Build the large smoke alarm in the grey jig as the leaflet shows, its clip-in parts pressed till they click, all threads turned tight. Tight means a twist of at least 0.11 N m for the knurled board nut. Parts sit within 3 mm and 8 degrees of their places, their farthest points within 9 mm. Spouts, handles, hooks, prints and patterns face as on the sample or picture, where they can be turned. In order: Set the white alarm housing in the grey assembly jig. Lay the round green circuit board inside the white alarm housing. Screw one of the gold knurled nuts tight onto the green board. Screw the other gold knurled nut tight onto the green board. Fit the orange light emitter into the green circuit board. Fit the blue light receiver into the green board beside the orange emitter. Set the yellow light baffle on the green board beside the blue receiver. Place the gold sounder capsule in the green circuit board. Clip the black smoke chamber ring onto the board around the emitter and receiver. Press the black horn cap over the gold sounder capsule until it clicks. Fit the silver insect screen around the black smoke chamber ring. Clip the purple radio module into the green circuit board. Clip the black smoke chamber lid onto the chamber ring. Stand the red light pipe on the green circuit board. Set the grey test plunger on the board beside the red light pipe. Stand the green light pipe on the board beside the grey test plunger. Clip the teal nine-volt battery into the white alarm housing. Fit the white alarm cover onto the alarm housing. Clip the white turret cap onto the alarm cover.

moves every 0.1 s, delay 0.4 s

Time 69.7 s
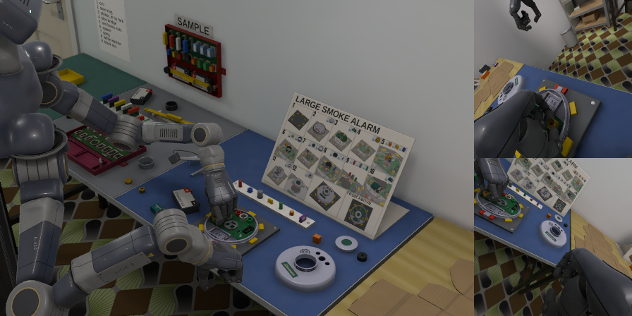C532 R489739502500600500582500557011t517528606i517565608m506543574r490540566l479539560e402721466 L484763589501600498477502597004t517467606i519439607m506456568r490460561l479460555e414732655

L498498499500527500500t500503500i500497500
L498498500500511500500r500500501
hold
hold
Lm500500501r500500501l501500502
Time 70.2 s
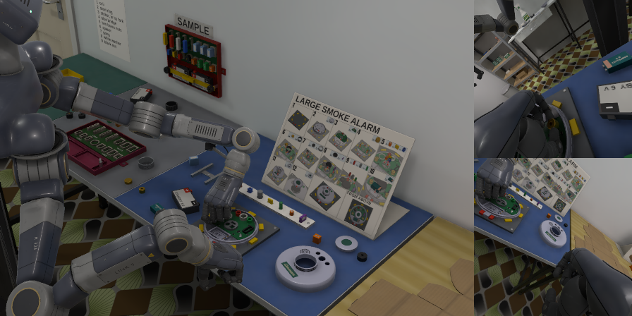C532 R489740502500600500582500557011t517528606i517565608m506543574r490540566l479539560e402721466 L484763588497600497561504579006t518468606i519438608m506456569r491460560l479461554e434712639

Lt500501500m500500503r500500502l500500503
L499500500500491500500i499500500m500500504
L499500501500474500500m500500504r500500502l500500503e485522531
L498500503500461499500t500500501r499500502
L498500503500453499500
